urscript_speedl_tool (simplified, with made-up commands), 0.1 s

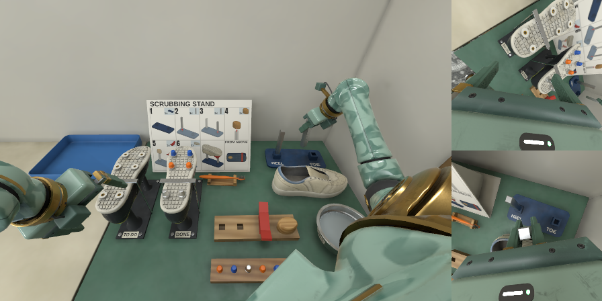R 298 415 582, -22 88 43, 87 -2 49, 18. L -275 364 226, 3 87 50, 66 -39 64, 110. Base. Head -38 42. Camera 1424, 0 67 74, 100 0 0

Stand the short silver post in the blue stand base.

right: speedl(in_tool([-0.022, 0.202, 0.080, -0.32, 0.04, 0.57]), a=5)
right: rq_move(255)
left: speedl(in_tool([0.000, 0.000, 0.000, 0.00, 0.00, 0.00]), a=5)
left: rq_move(0)
set_base([0.000, 0.000, 0.00])
set_head([0.00, 0.00])
